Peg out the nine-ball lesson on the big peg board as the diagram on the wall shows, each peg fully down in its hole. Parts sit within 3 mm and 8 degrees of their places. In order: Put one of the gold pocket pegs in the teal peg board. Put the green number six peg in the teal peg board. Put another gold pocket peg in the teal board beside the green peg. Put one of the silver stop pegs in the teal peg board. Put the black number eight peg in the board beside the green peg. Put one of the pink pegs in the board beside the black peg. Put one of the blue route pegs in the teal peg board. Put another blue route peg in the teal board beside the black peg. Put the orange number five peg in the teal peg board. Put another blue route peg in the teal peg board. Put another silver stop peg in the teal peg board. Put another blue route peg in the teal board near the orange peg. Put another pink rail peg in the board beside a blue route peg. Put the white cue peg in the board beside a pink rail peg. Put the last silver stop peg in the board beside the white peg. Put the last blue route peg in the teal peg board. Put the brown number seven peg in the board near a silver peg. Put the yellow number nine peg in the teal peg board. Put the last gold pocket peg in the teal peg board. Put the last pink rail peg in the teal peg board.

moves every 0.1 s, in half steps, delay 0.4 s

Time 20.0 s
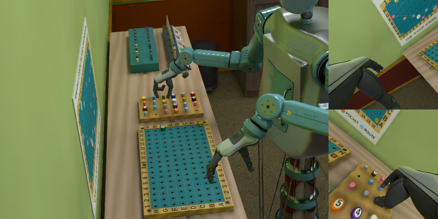C531 R479783760494600500401494508017t515524625i515570626m506543574e574733740 L532719526500600500597500526096t515512623i521394624m504394625e621676500

hold
hold
hold
R499514499t500507500i500493500
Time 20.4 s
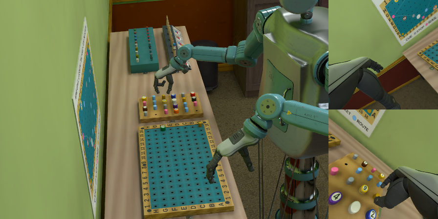C531 R479786770494600500401494508017t515524625i515570626m506543574e571731742 L532720526500600500597500526096t515512623i521394624m504394625e621676500

R500526500
R500526500i500492499
R500518500t500505499i500492499
Rt500505500i500493500
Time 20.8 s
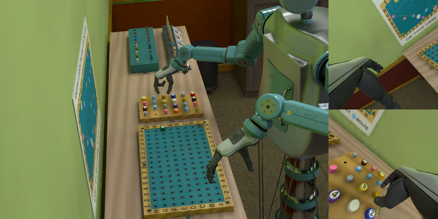C531 R479787770494600501401494508016t515525625i515569626m506543574e571731742 L532719526500600500597500526096t515512623i521394624m504394625e621676500

R500502500t500505500
Rt500501499i500498499
R500500500t501505498i501494497m500500498
R500490500t501507498i502493497m500500497
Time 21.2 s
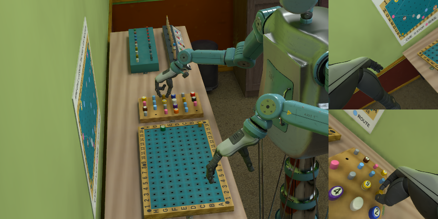C531 R479791770494600501401494508004t515532625i516559626m506543574e570732741 L532720526500600500597500526096t515512623i521394624m504394625e621676500

R500476500t501508498i501492498m500500497
R498462496i501493498m500500497
R497456486m500500497e509500503
R492462465m500500497
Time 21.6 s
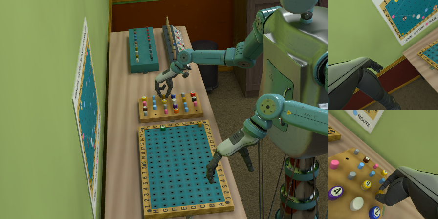C531 R479790770494600501401494508003t515532624i516558625m506543573e570732741 L532720526500600500597500526096t515512623i521394624m504394625e621677500

R488474440
R482486420m500500497
R480496407
R478500403
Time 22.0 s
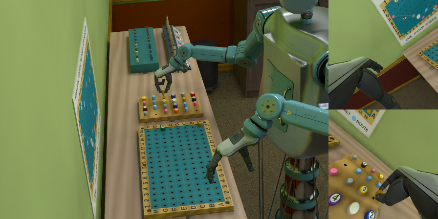C531 R478782766494600501401494508003t515533624i516558625m506544569e572732742 L532719526500600500597500526096t515512623i521394624m504394625e621676500

R478500403m500500497
R480500405
R478500406
R480500405
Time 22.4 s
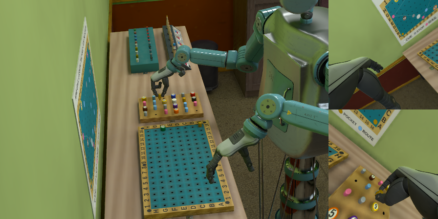C531 R474780748494600501401494508003t515533624i516558625m506544566e572737736 L532720526500600500597500526096t515512623i521394624m504394625e621677500

R478500403
R478500403
R478502406
R480506416
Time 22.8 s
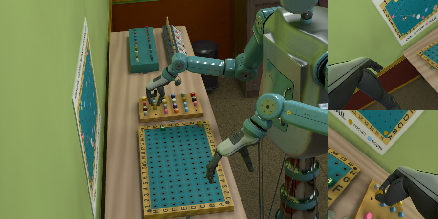C531 R469780728494600501401494508003t515533624i516558625m506544564e568741727 L532719526500600500597500526096t515512623i521394624m504394625e621676500

R485512428
R490520449
R495524468
R497522483
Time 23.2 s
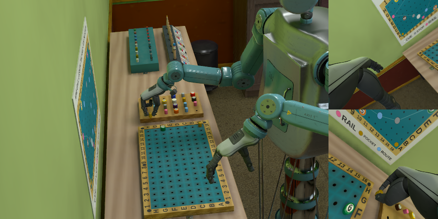C531 R464781709494600501401494508003t515533624i516558625m506544564e563745716 L532720526500600500597500526096t515512623i521394624m504394625e621676500

R498520493
hold
hold
hold
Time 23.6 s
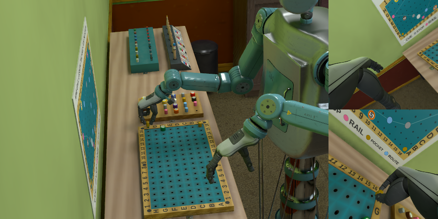C531 R463785701494600501401494508003t515533624i516558625m506544564e561746710 L532720526500600500597500526096t515512623i521394624m504394625e621677500

R500502500
R500504500
R500506500
R499506501
R499506501
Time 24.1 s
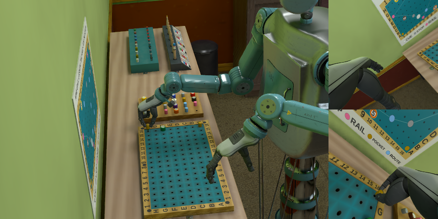C531 R463787701494600501401494508003t515533624i516558625m506544564e561746710 L532720526500600500597500526096t515512623i521394624m504394625e621676500

R500506500
R500508500
R500510500
R500510500
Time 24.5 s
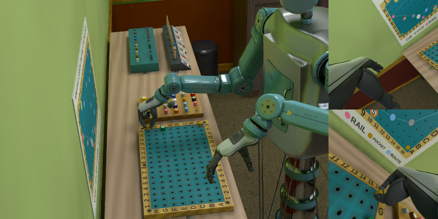C531 R462788701494600501401494508003t515533624i516558625m506544564e561746710 L532720526500600500597500526096t515512623i521394624m504394625e621676500

R500508500
hold
hold
R500500500i501494498m500501500
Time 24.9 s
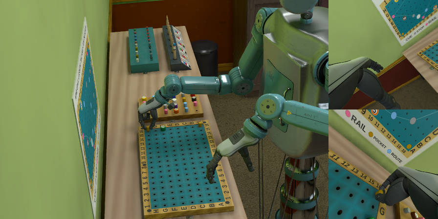C531 R462790701494600501401494508003t515533624i516558625m506544564e561746710 L532720526500600500597500526096t515512623i521394624m504394625e621676500

R500502500t501504499i501497499
R500504500t500499500i499500500m500499500
R500504500i500501500m500499500
R500500500t500498500i500501500
R500490500t500498500i500502500
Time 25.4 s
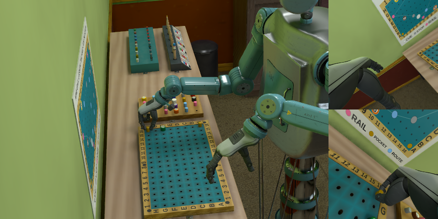C531 R462790701494600501401494508003t515533624i516558625m506544564e561746710 L532720526500600500597500526096t515512623i521394624m504394625e621676500

R501480501t500496500i499503500
R503470506t500495500i499507500m500500504
R508464512t500497500
R517468532
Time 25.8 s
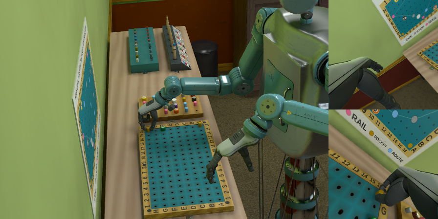C531 R463791701494600501401494508006t515531625i516560626m506544564e561746710 L532720526500600500597500526096t515512623i521394624m504394625e621677500

R527478553500498500500m500500506
R538490574499496499500
R544498582499496499500m500500505
R546500586500496500500
